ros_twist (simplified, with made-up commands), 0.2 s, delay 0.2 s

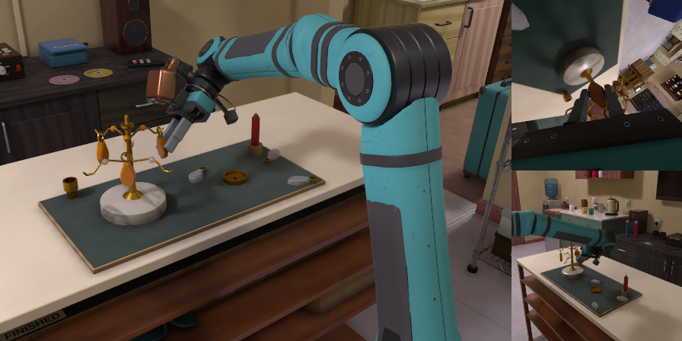R 724 -103 132, -5 79 -62, -90 23 37, 29. Camera -57 567 615, 56 -69 -47, -77 -64 3

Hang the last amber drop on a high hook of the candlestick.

twist: {linear: {x: 0.000, y: 0.000, z: -0.001}, angular: {x: 0.05, y: -0.03, z: 0.00}}
gripper: {position: 0.025}
